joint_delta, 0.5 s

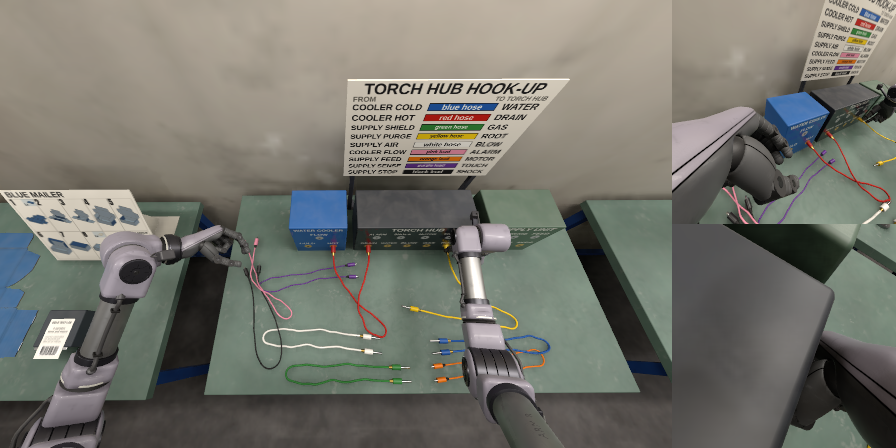R joints 17 15 74 7 -86 93, 511 -403 66, 15 49 -86, -5 -87 -50, 25, tips 15 27 124, 22 67 125, 5 67 125, -11 40 66, -27 38 59. L joints 0 42 122 77 -74 27, 423 243 279, -29 -63 -72, -95 27 14, 23, tips 15 -28 124, 22 -66 125, 5 -66 125, -11 -40 66, -27 -38 59. Torso joints 631. Base. Head 0 64. Camera 222 0 873, 44 0 -90, 0 -100 0

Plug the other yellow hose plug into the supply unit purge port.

R338514754467442408498t499501500i500499500m500499500r500500500l500500500 L500500500500500500501t500500500i500500500m500500500r500500499l500500500 B500500500 E500500
